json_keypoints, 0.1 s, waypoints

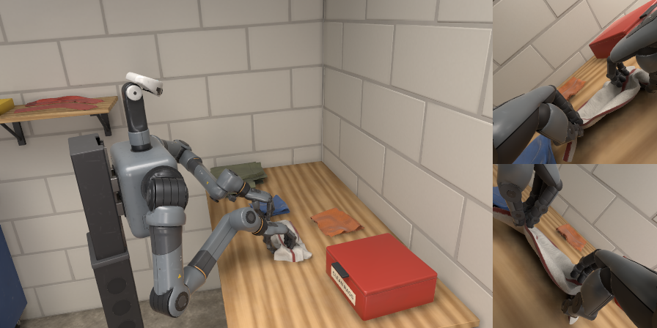R 459 -143 34, 21 0 -98, 98 0 21, 44, tips 17 16 124, 26 77 125, 6 77 125, -15 77 121. L 490 9 72, 19 -10 -98, -89 40 -21, 0, tips 16 -34 124, 24 -49 125, 6 -48 125, -13 -48 121. Base. Camera -120 -1192 844, 38 85 -37, 90 -43 -6
{"right": {"points": [434.1, -142.8, 150.9, 427.9, -142.6, 26.9, 490.6, -142.8, 40.3], "thumb": [17.3, 16.5, 123.7], "index": [26.3, 77.0, 124.6], "middle": [5.6, 77.1, 124.5], "ring": [-15.3, 77.1, 121.2]}, "left": {"points": [467.2, 20.6, 189.7, 480.6, 13.2, 70.3, 498.5, 5.2, 74.5], "thumb": [16.0, -34.4, 124.2], "index": [23.6, -49.1, 124.5], "middle": [5.6, -48.1, 124.8], "ring": [-12.6, -47.8, 120.8]}, "base": [0.0, 0.0, 0.000]}

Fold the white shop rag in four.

{"right": {"points": [430.7, -145.0, 154.9, 421.8, -145.3, 30.9, 485.0, -145.5, 43.1], "thumb": [17.2, 15.8, 123.5], "index": [26.1, 77.6, 124.7], "middle": [5.6, 77.5, 124.9], "ring": [-15.4, 77.2, 121.2]}, "left": {"points": [468.1, 20.5, 189.4, 481.6, 13.0, 70.0, 499.4, 5.1, 74.2], "thumb": [23.3, -77.7, 100.7], "index": [21.6, -24.8, 111.4], "middle": [5.6, -35.6, 117.4], "ring": [-12.3, -47.8, 120.8]}}
